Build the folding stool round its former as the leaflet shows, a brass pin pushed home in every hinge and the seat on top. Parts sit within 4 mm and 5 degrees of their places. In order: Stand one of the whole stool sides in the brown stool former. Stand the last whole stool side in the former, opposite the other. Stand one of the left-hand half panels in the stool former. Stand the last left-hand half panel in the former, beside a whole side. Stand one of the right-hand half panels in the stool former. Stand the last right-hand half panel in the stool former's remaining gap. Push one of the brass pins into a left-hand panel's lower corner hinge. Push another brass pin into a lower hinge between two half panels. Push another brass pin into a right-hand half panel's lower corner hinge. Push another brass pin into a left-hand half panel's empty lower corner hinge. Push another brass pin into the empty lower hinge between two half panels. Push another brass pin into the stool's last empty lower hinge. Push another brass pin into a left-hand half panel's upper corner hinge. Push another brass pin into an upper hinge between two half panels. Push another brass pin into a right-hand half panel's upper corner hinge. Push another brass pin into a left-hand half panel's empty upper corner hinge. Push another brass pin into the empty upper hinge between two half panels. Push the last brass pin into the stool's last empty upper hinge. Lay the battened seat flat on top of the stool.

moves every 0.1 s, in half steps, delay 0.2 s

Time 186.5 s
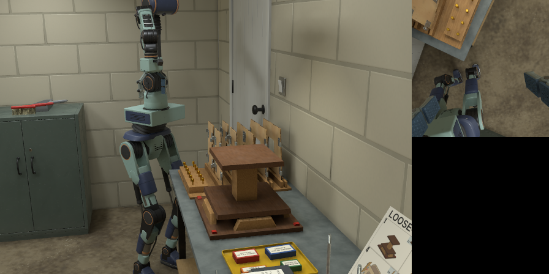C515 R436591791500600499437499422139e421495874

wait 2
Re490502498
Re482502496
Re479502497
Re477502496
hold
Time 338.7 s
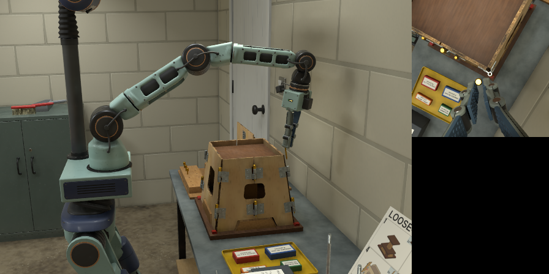C515 R570611629485599508559502581011e492537627

hold
hold
R500500500
hold
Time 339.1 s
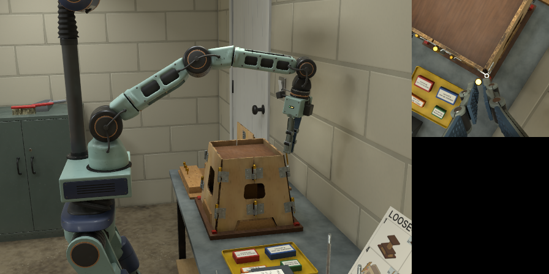C515 R570612629486599509558501581011e492537627

R500502504
R502506514501500498500
R503506519
R502504516501502498500
R500506509
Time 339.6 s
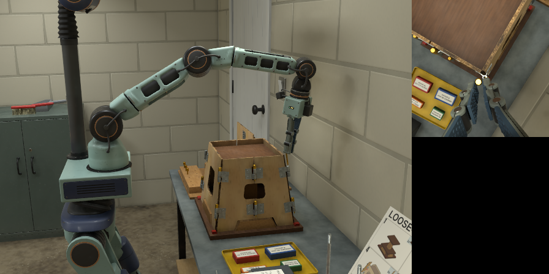C515 R571613631486599509558500582011e492537627

R500508504e500502511
R502508501
R503510499
R501508498
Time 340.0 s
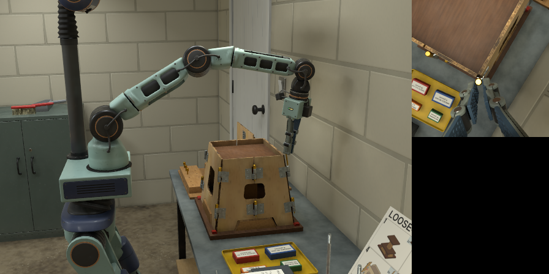C515 R571615633487599510559500581011e492537630

hold
hold
hold
hold
R503506499
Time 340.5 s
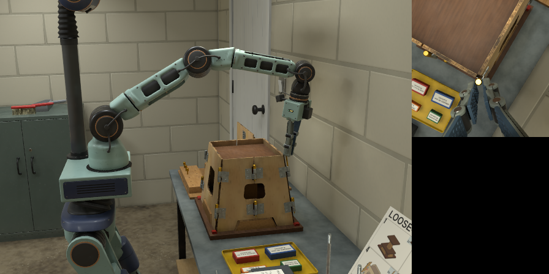C515 R571616633487599510559500581011e492538630

R503514499
R503516499
R501514498
R501514498
R501514498
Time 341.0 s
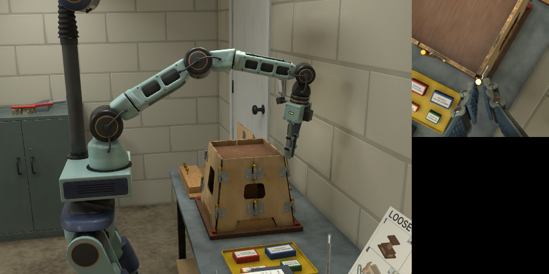C515 R571618633487599510559500581011e493539629

R503510499
hold
hold
hold
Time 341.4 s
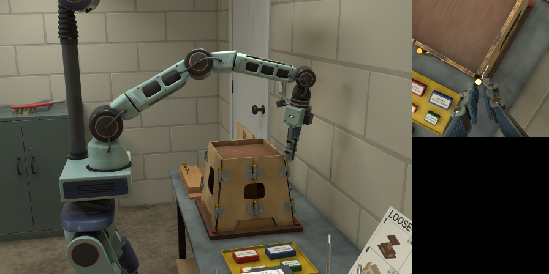C515 R572621632487599510559500581011e493539629

R501508498
R503520497
R503524497
R503520497
R502514496
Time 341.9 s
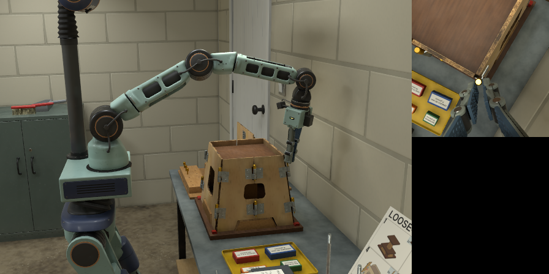C515 R572624632487599510559500581011e494541629

R501512498500500500510
R501506498500500500509
hold
hold
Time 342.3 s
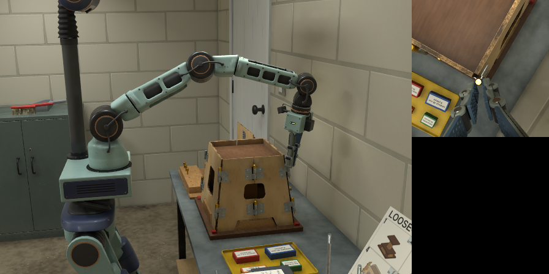C515 R572626632487599510559499581012e495542629

R502494501498502499500
R507470494498508499500
R509444491498518499500
R499430493496546500500
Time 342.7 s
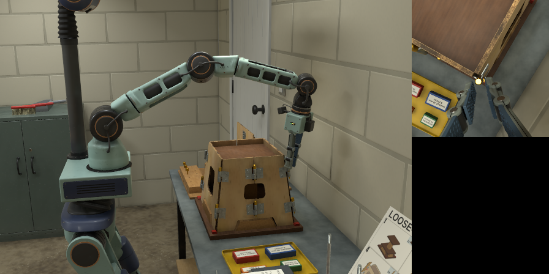C515 R573626631487599510559500581020e495542629

R481432503490572502500
R462440520489584504500e450440537
R444454536491586505500e439434547
R426466557495588506500e424430551
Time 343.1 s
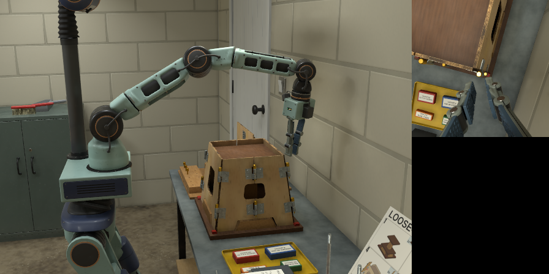C515 R572613630490599510582503557020e491536629

R411476571496586509504e415434552
R401484578495580511500e413442551
R399490584495576511505
R399492584493576510500
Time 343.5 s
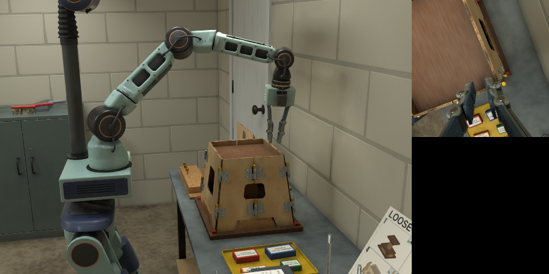C515 R557605642493599511600508495021e475520640

R396490585492578512500
R397486583492580512500
R396482580491584509504
R399480577490586508500e412474511
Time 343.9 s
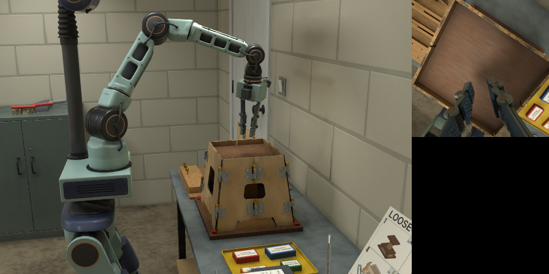C515 R531602663493599511575513435026e449507649

R400482575488586508500e417480509
R401484578489586506500e422484502
R400486580489588504500
R399488582488588501500
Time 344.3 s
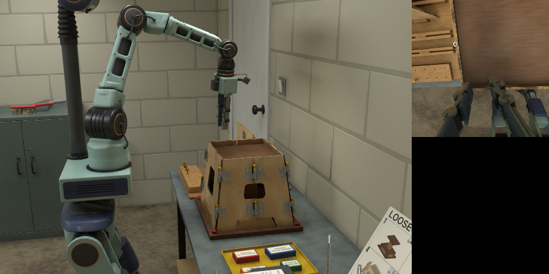C515 R512599677495600508528509404030e435503649

R403492579489584500500
R417494568492572499500e445504515
R438494549494554499500e456508520
R468496527498530499500
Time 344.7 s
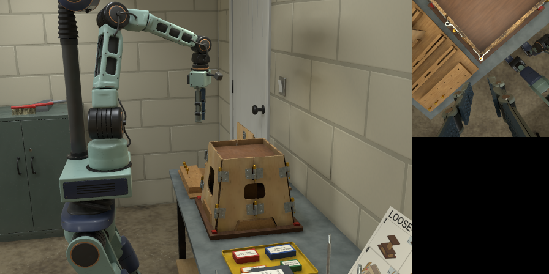C515 R488596697499600502458501409030e416501650

hold
hold
hold
R500500500499500502500
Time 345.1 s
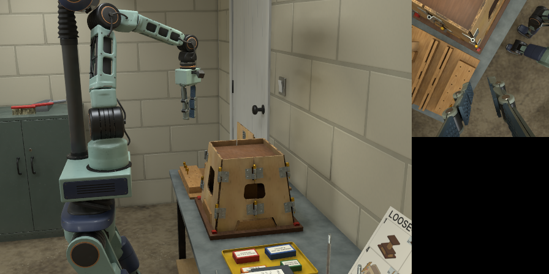C515 R482595702501600500441501419030e413502651

R500500500e513496491
Re524490476
Re527488470
Re526488472
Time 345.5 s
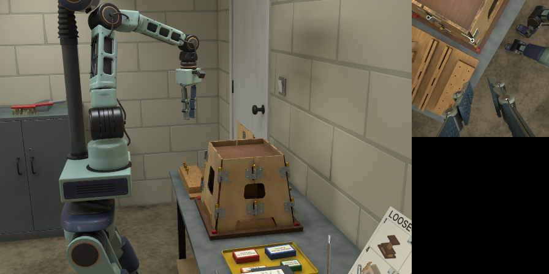C515 R482595702500600500441500419030e415501651

Re525490474
Re521494477
Re518496480
hold
